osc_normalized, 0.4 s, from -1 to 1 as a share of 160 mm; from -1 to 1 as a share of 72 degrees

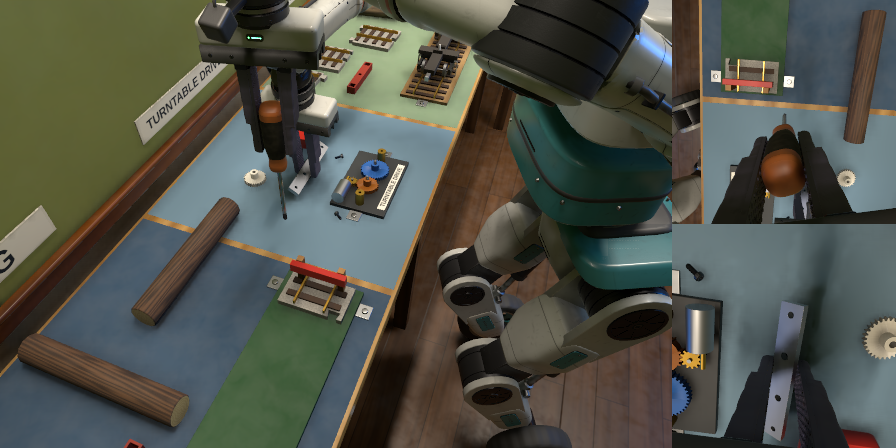R 496 -93 828, -6 -13 -99, 92 -40 0, 22. L 520 119 1055, 0 0 -100, 98 -18 0, 29. Base. Camera 450 640 1455, -1 -68 -73, -100 3 -2

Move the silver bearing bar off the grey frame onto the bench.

[0.002, 0.000, -0.033, 0.000, 0.000, 0.000, 1.00, 0.000, 0.000, 0.000, 0.000, 0.000, 0.000, 1.00, 0.000, 0.000, 0.000]
